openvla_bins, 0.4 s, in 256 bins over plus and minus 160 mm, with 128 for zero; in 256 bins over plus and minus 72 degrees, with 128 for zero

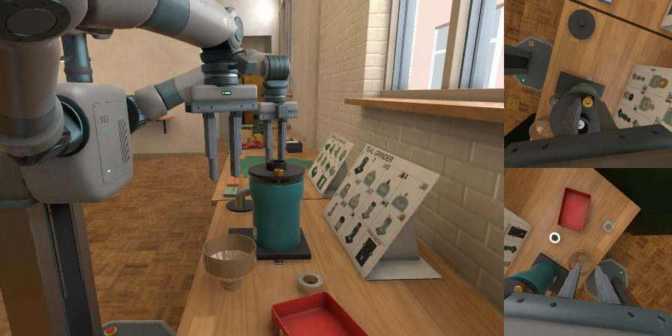R -54 8 597, 2 97 24, -89 13 -44, 34. L 70 -31 916, 2 97 24, 89 -13 44, 32. Base. Camera 449, -2 -97 -24

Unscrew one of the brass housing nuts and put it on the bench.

128 128 128 128 128 128 67 128 128 128 129 209 148 64 128 128 128
